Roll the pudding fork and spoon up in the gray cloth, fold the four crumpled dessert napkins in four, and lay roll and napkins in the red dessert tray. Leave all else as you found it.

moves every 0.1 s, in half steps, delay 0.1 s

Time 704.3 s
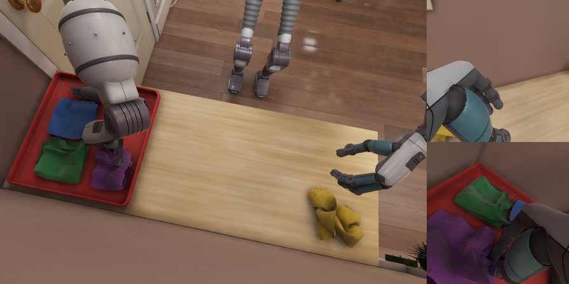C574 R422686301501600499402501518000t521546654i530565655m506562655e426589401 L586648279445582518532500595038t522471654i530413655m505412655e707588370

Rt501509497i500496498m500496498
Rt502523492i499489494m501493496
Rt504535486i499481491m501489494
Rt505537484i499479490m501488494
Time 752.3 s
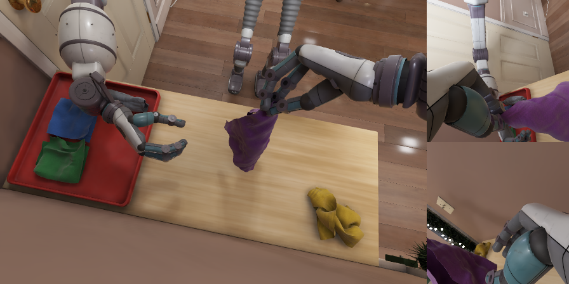C574 R479650299598519510510501401034t521531653i530585655m506585654e415632432 L530603297441577475540501408000t520449654i531437655m507439653e657590342

hold
hold
hold
hold
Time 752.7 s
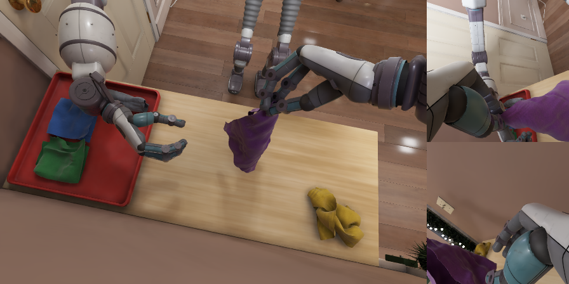C574 R479650299598519510510501401034t521531653i530585655m506585654e415632432 L530603297440577476537500407000t520449654i531437655m507439653e656590342

hold
hold
hold
hold
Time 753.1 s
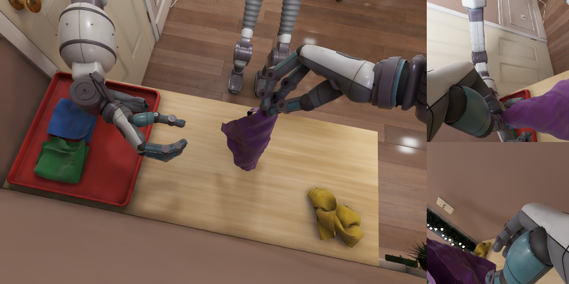C574 R479650299598519510510501401034t521531653i530585655m506585654e415632432 L530603297440577476537500407000t520449654i531437655m507439653e656590342

hold
hold
hold
hold
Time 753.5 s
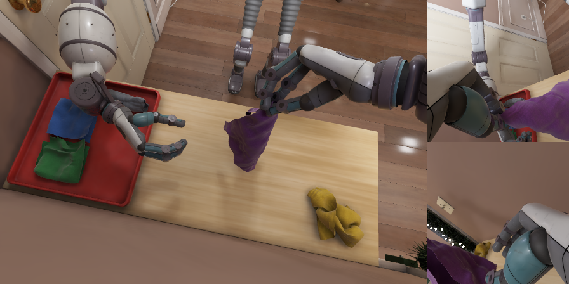C574 R479650299598519510510501401034t521531653i530585655m506585654e415632432 L530603297440577476537500407000t520449654i531437655m507439653e656590342

hold
hold
hold
hold
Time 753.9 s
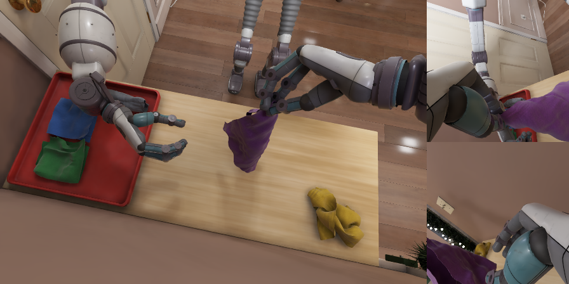C574 R479650299598519510510501401034t521531653i530585655m506585654e415632432 L530603297440577476537500407000t520449654i531437655m507439653e656590342

hold
hold
hold
hold
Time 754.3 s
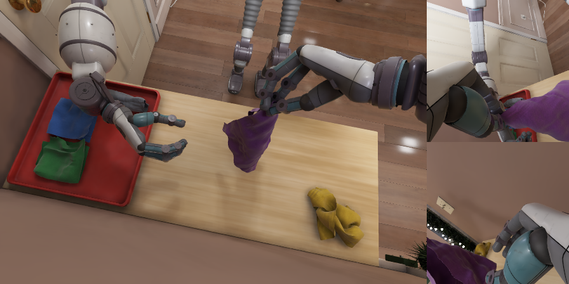C574 R479650299598519510510501401034t521531653i530585655m506585654e415632432 L530603297440577476537500407000t520449654i531437655m507439653e656590342

hold
R512494509500506500500t500502500i500499500m500499500
R523488517500510500500t500506500i500496500m500496500e492508535
R531482527500514500500i500495500m500495500e488512549
R535478532498516501500t500505500i500495500m500495500e488512555
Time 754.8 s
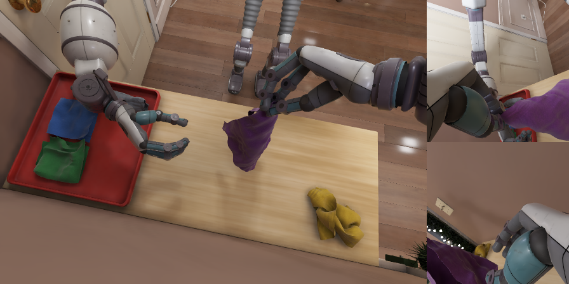C574 R482649300598519507507501400031t521532653i530584655m506584654e414632435 L530603297440577476537501407000t520449654i531437655m507439653e656590342

R541476536498520501500t500500499i500499500m501500500e485508559
R543474537499520498500t501508498i500495499m500498499e486506561
R548474538499520498500t500501500i500499500m500499500e486496554
R547472536499522498500t500504499i500497499e481474547
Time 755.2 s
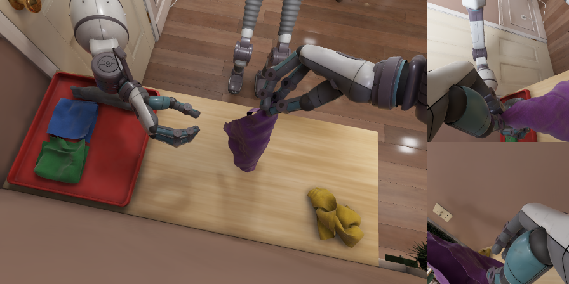C574 R489645307598519494494500400023t522537653i530580654m506581654e411634447 L530603297440577476537501407000t520449654i531437655m507439653e656590342

R551474535500520500500t501513496i500490497m500495498e479458535
R550478533500518500500t499498500i500500501m500499500e479446523
R546480526500514500500t500502500i500499500m500499500
R539486520500512500500t500507498i500496499m500497499
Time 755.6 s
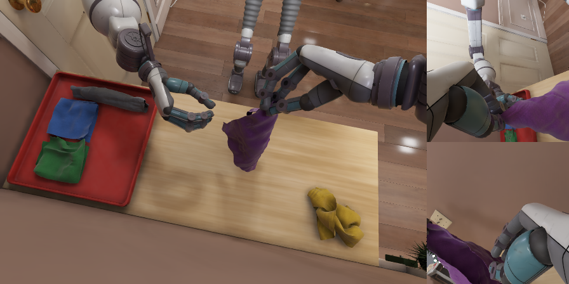C574 R499639313596519480480500402007t522547650i530572653m506577653e407627454 L530603297440577476537501407000t520449654i531437655m507439653e656590342

R535490513500510500500t500495502i500503501m500501501
R531492508500506500500i500504501
R527494505500504500500
R529498502
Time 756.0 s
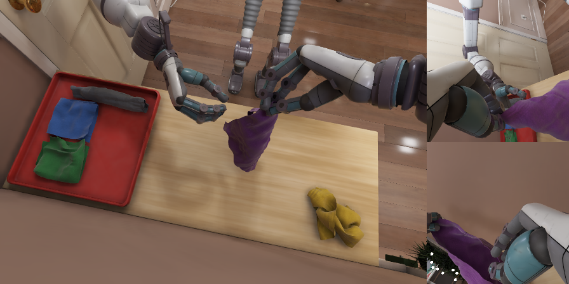C574 R507637316595519473473499404014t522542652i530576654m506577654e405616453 L530603297440577476537500407000t520449654i531437655m507439653e656590342

R533500498
R538502494
R543502490
R543506490
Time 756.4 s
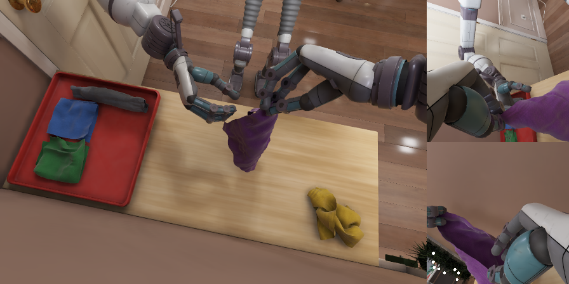C574 R513636316594518472472499404019t522538653i530578654m506578655e405608447 L530603297441577476537500407000t520449654i531437655m507439653e656590342

R545508490
R543508490
R541506491
R536506493
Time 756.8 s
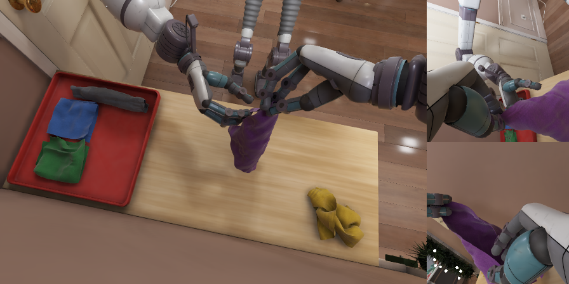C574 R522638314594519473472499404019t522538653i530578654m506578655e407605438 L530603297441577476537500407000t520449654i531437655m507439653e656590342

R530506493
R521504494
R512502498
hold
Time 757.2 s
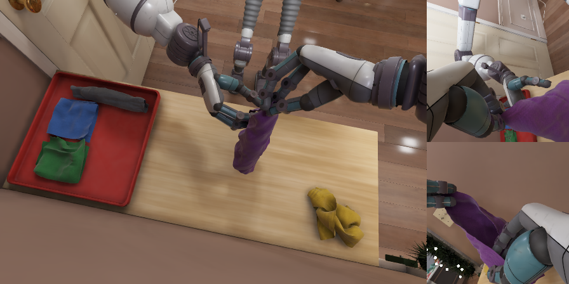C574 R528639312594519473472499404019t522538653i530578654m506578655e409604432 L530603297441577476537500407000t520449654i531437655m507439653e656590342

hold
hold
hold
hold
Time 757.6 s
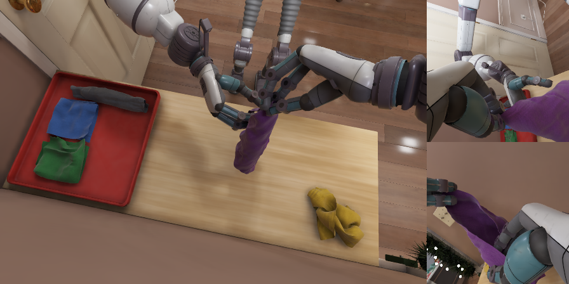C574 R529639312594519473472499404019t522538653i530578654m506578655e409603431 L530603297440577476537500407000t520449654i531437655m507439653e656590342

hold
hold
hold
hold
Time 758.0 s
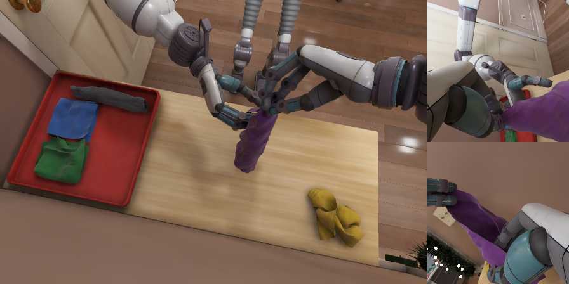C574 R529639312594519473472499404019t522538653i530578654m506578655e409603431 L530603297440577476537500407000t520449654i531437655m507439653e656590342

hold
hold
hold
hold
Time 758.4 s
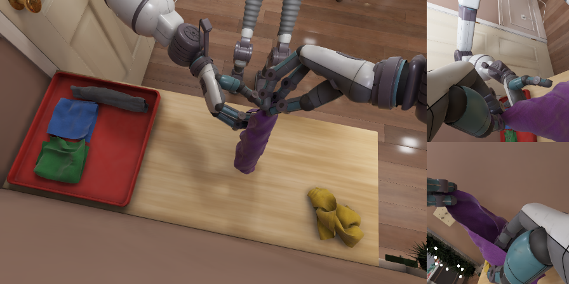C574 R529639312594519473472499404019t522538653i530578654m506578655e409603431 L530603297440577476537500407000t520449654i531437655m507439653e656590342

hold
hold
hold
hold
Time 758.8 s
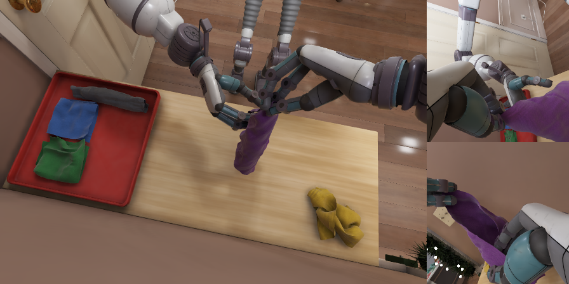C574 R529639312594519473472499404019t522538653i530578654m506578655e409603431 L530603297440577476537500407000t520449654i531437655m507439653e656590342

hold
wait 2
R501506502t500503500i500499500m500498500
R499514504i501500500m500499500
R500520506500498500500t501510498i500496499m500497499
